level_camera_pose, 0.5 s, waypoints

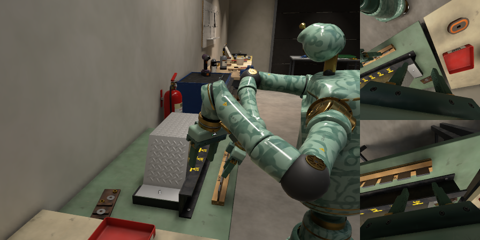R 181 536 1011, -43 89 12, -25 1 -97, 60. L 63 371 764, -15 97 22, -81 1 -59, 60. Base. Camera 667, 0 31 95, 100 0 0
R545634503457589512475501403060 L516593441485597522419501441060 B500500500

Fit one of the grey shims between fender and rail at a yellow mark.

R545647499456589512475500403060
